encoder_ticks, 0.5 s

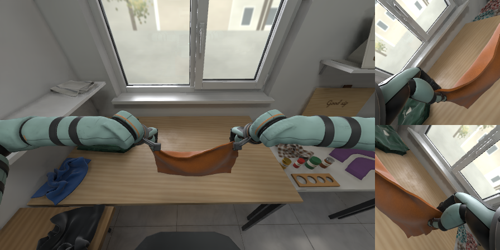R joints 76 75 -71 136 81 -86 102, 402 -179 1151, 0 0 -100, 99 15 0, 0, tips 13 28 105, 19 41 105, 3 41 106. L joints 74 63 -66 135 85 -100 113, 397 128 1152, 0 0 -100, -99 13 0, 0, tips 12 -29 106, 15 -40 105, 6 -39 106. Torso joints 392. Base. Head 0 40. Camera 85 0 1533, 75 0 -66, 0 -100 0
2911,2900,1238,3597,2973,1073,3206,0,13,28,105,19,41,105,3,41,106,2893,2760,1292,3582,3013,911,3337,0,12,-29,106,15,-40,105,6,-39,106,392,0,0,2048,2049,2504

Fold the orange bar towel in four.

2846,2880,1206,3609,2887,1067,3265,0,15,51,97,16,28,99,4,33,102,2826,2735,1262,3593,2943,888,3388,0,14,-55,96,17,-29,99,4,-31,101,393,0,0,2048,2049,2504
